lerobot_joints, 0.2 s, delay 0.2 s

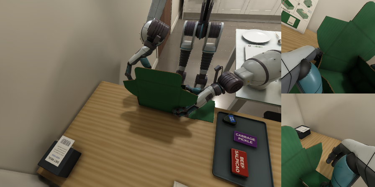R joints 16 21 -18 124 -12 -100 100, 607 -234 978, 48 24 -84, 32 -94 -9, 58, tips 21 20 152, 30 98 155, 6 98 154. L joints 38 43 -66 100 38 -7 84, 598 -28 885, -2 -92 -40, -100 2 0, 119, tips 20 23 144, 30 -145 142, 6 -144 146. Torso joints 568. Base. Camera 1033 13 1500, -52 -32 -79, -37 92 -13
{"right_j1.pos": 16.4, "right_j2.pos": 20.6, "right_j3.pos": -17.7, "right_j4.pos": 124.4, "right_j5.pos": -11.6, "right_j6.pos": -99.9, "right_j7.pos": 99.7, "right_grip.pos": 49, "right_thumb_x.pos": 21.2, "right_thumb_y.pos": 19.8, "right_thumb_z.pos": 152.4, "right_index_x.pos": 30.0, "right_index_y.pos": 98.2, "right_index_z.pos": 154.6, "right_middle_x.pos": 6.0, "right_middle_y.pos": 98.3, "right_middle_z.pos": 154.5, "left_j1.pos": 38.0, "left_j2.pos": 42.7, "left_j3.pos": -66.0, "left_j4.pos": 100.5, "left_j5.pos": 38.2, "left_j6.pos": -7.5, "left_j7.pos": 83.8, "left_grip.pos": 100, "left_thumb_x.pos": 20.0, "left_thumb_y.pos": 23.4, "left_thumb_z.pos": 144.0, "left_index_x.pos": 29.9, "left_index_y.pos": -145.4, "left_index_z.pos": 141.6, "left_middle_x.pos": 5.7, "left_middle_y.pos": -144.2, "left_middle_z.pos": 146.2, "t1.pos": 568.5, "forward.pos": 0.0, "left.pos": 0.0, "turn_left.pos": 0.0}

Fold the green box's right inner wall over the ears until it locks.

{"right_j1.pos": 16.8, "right_j2.pos": 20.1, "right_j3.pos": -18.9, "right_j4.pos": 123.7, "right_j5.pos": -13.1, "right_j6.pos": -100.0, "right_j7.pos": 101.3, "right_grip.pos": 53, "right_thumb_x.pos": 21.8, "right_thumb_y.pos": 15.2, "right_thumb_z.pos": 153.3, "right_index_x.pos": 30.0, "right_index_y.pos": 98.3, "right_index_z.pos": 154.6, "right_middle_x.pos": 6.0, "right_middle_y.pos": 98.1, "right_middle_z.pos": 154.4, "left_j1.pos": 38.3, "left_j2.pos": 42.8, "left_j3.pos": -66.1, "left_j4.pos": 100.6, "left_j5.pos": 38.2, "left_j6.pos": -7.5, "left_j7.pos": 83.7, "left_grip.pos": 100, "left_thumb_x.pos": 21.1, "left_thumb_y.pos": 23.3, "left_thumb_z.pos": 143.7, "left_index_x.pos": 30.0, "left_index_y.pos": -143.4, "left_index_z.pos": 142.4, "left_middle_x.pos": 5.8, "left_middle_y.pos": -144.2, "left_middle_z.pos": 146.1, "t1.pos": 568.0, "forward.pos": 0.0, "left.pos": 0.0, "turn_left.pos": 0.0}
